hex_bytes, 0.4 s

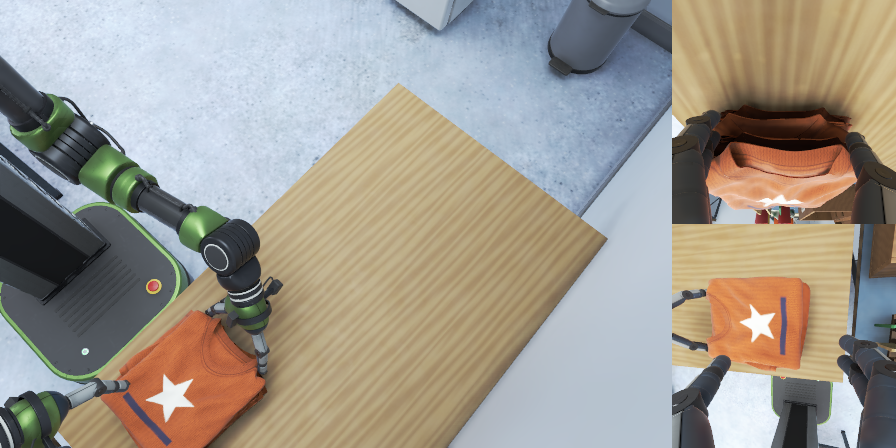R -370 882 2, 29 96 2, -59 19 -78, 113, tips 0 -66 146, 12 65 147, -12 64 147. L -183 1042 152, -28 91 -32, 69 -4 -73, 126, tips 0 75 145, 12 -73 147, -12 -75 146. Base. Camera 1102, 0 94 35, 100 -1 0

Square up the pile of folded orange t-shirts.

8008008008008008001968008008008008008008008008008637FA7CA80080080000080080080080080080080080C80A800800800
